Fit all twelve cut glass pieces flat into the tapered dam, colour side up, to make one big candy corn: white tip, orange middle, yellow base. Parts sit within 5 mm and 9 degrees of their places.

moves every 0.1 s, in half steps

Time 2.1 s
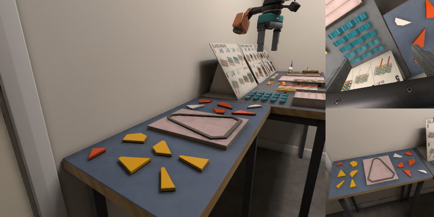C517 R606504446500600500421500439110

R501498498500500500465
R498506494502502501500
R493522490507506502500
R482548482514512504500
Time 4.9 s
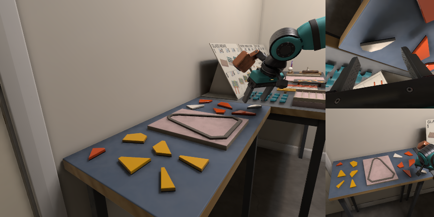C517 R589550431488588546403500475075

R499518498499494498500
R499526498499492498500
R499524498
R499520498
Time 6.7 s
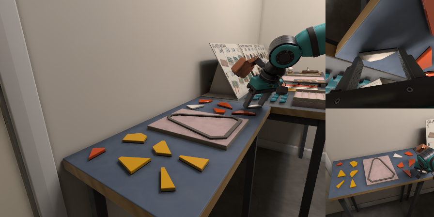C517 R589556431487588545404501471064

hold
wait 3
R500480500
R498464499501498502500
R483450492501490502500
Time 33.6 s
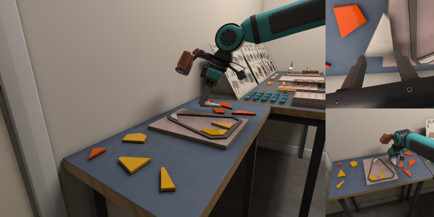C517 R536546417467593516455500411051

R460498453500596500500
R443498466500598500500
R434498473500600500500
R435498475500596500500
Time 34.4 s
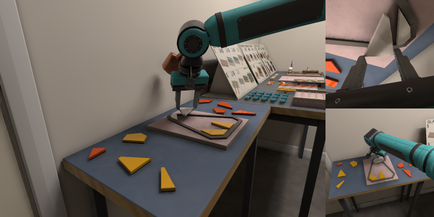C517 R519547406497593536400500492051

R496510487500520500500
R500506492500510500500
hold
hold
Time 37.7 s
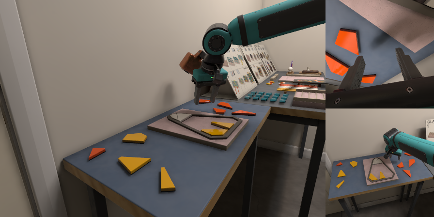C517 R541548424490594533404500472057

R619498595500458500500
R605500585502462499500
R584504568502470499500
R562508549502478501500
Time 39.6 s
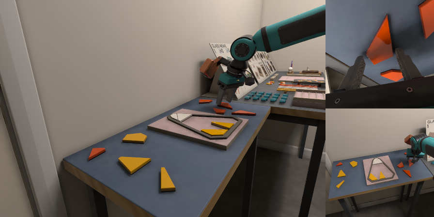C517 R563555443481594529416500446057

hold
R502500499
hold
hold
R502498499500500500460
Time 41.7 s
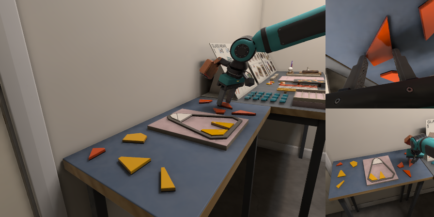C517 R563555443482594529416500446046

R487452483
R475452463
R453464436
R434474413
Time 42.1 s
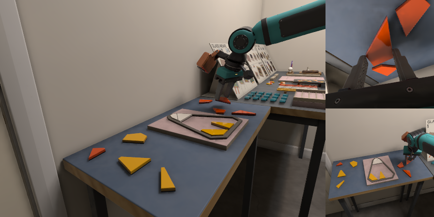C517 R558548436482594530416501446046

R417486392
R408492383
R405496377
R404498375
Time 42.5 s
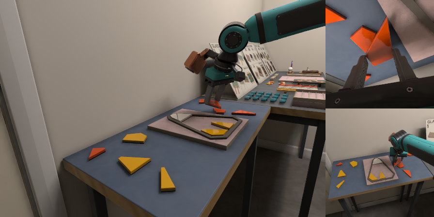C517 R543547417482594530416501446046

R402498374
R404498375498498501500
R411500384
R421500398
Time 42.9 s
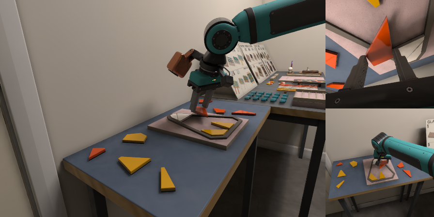C517 R527547397482594530416501445046

R438504420
R456508440
R473510464
R488508480
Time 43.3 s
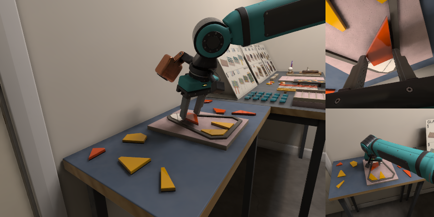C517 R519548388482594529416501445046

hold
hold
R502498499
R502498499
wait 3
R502500499
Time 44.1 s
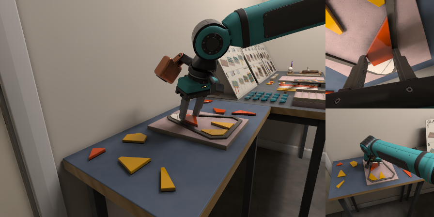C517 R519549387482594529416501445046

R504502499
R504506499
R504508499
R502508501
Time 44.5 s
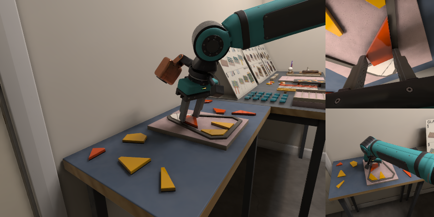C517 R519550387482594529416501445046

R502508499
R500504500
R498500499
hold
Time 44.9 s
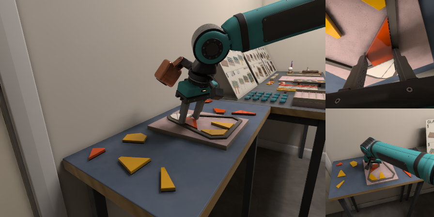C517 R519552387482594529416501445046

hold
R502496499501500502500
hold
hold
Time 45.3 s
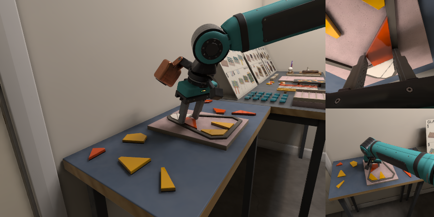C517 R518552387481594529417500445046

R502498499500500500510
R502498499500500500506
hold
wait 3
R502482499
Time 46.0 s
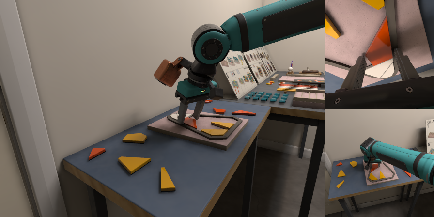C517 R518552387481594529417501445052

R501470496500498500500
R496468478500490500500
R490478457498480499500
R479490427497466497500
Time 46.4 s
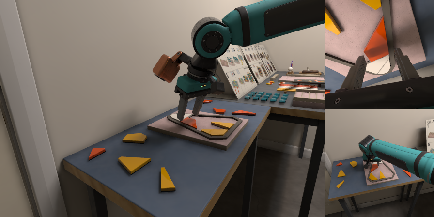C517 R517548384480594528419501441052

R470494402497456497500
R462496380497444497500
R458496366496438499500
R456498361496434501500
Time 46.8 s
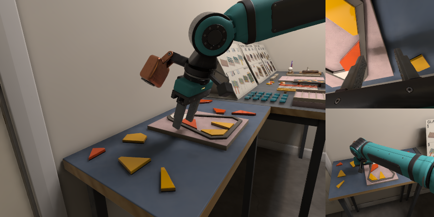C517 R511548366476595521439502421052

R456498359497434503500
R455498357497434505500
R456496359498434507500
R458498368500438508500
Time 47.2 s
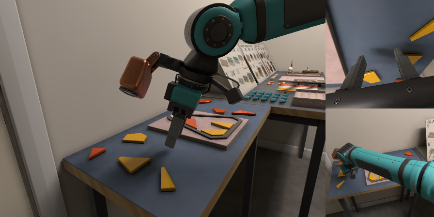C517 R503548343468594509473500404052

R462500382500446508500
R472504408500458508500
R479506433500470506500
R490508459499480504500
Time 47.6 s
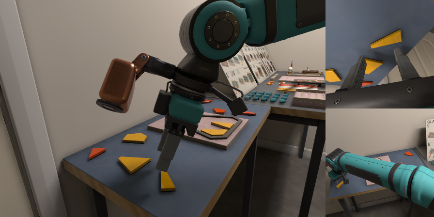C517 R498549326463593501500501400052

R496508478
R499506490
hold
hold
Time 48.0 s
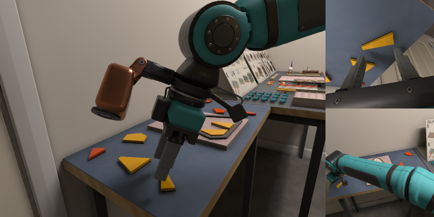C517 R497550323463593499505501400052

hold
R502508501500500500520
R502518501
R502524501
R502522499
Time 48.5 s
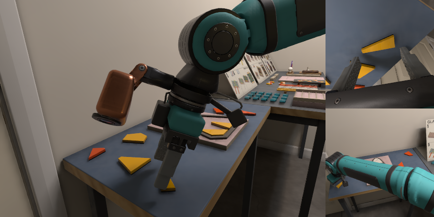C517 R497553323463593499505500400072

R502516499
R502510499
hold
R504500501
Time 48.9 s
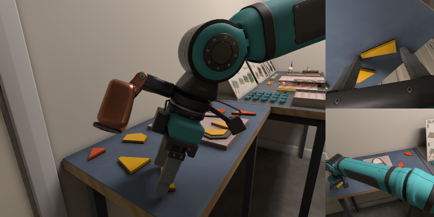C517 R497556323463593499504500400072

hold
hold
hold
R502496499500500500460
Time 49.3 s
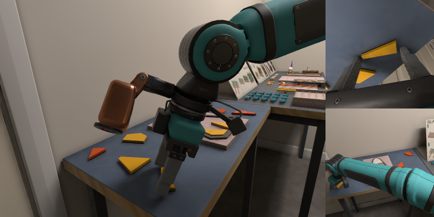C517 R497556324463593499504500400072

R502496499500500500460
R502496499500500500460
R502498499500500500490
R502498499500500500490
R502498499500500500490
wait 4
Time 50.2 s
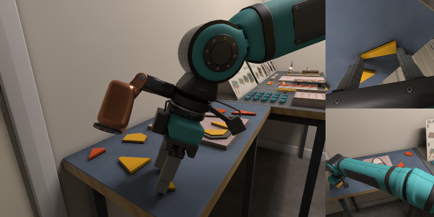C517 R497556323463593499505500400060

R504478499
R505462503501504502500
R513450511499514502500
R524452524499526502500
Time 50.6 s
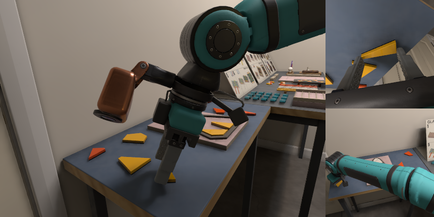C517 R498551324462593500500500400060

R537464543500546500500
R550474561500562500500
R561484574502578499500
R569492582502586499500
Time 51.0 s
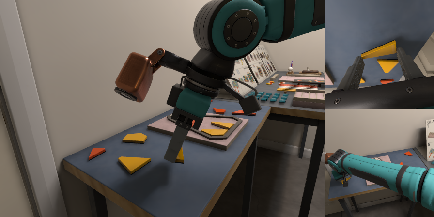C517 R505547334465593512466499406060

R572494586502592499500
R573498587502594499500
R573498587501594498500
R573498587501594498500
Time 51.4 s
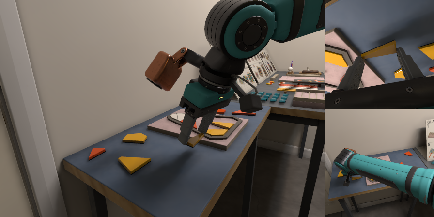C517 R517547348476593528422499437060

R575498587501592498500
R575498587502594499500
R575498587502592499500
R573498587501594498500
